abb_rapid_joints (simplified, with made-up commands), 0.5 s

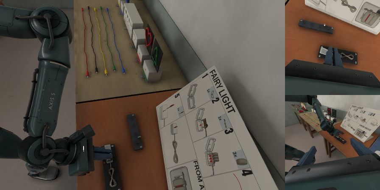R joints 5 40 17 127 -76 82 -51, 373 -196 1070, 28 90 -35, 95 -22 21, 110. L joints 84 21 -115 100 36 -82 -61, 532 114 859, 65 28 -71, 40 -92 0, 4. Torso joints 404. Base. Camera 606 -29 1390, 0 61 -79, 98 15 12
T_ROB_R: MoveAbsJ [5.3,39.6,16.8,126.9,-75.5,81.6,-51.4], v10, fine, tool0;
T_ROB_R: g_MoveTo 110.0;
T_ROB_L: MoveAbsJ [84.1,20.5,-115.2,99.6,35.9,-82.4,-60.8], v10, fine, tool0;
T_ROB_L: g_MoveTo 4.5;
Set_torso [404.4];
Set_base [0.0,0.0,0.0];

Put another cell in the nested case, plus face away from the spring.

T_ROB_L: MoveAbsJ [82.6,20.0,-115.8,98.1,34.6,-81.5,-60.2], v30, fine, tool0;
T_ROB_L: g_MoveTo 0.4;
Set_base [0.1,0.0,0.0];
